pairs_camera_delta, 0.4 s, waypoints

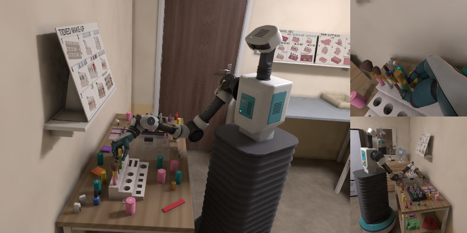R -253 193 1133, 13 86 -50, -97 1 -24, 3, tips 15 34 124, 16 59 125, 7 45 63, -10 43 56, -22 42 51. Base. Camera 751, 8 -92 -39

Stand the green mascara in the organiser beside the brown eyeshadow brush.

position x=-1 y=+10 z=+4 rotation rx=+0.0 ry=+0.0 rz=+0.1 grip=-3 thumb thumb_x=+2 thumb_y=+12 thumb_z=-3 index index_x=+2 index_y=-12 index_z=-4 middle middle_x=+0 middle_y=+0 middle_z=+0 ring ring_x=+0 ring_y=+0 ring_z=+0 little little_x=+1 little_y=-1 little_z=+1 | base forward=+0 left=+0 turn_left=+0.0
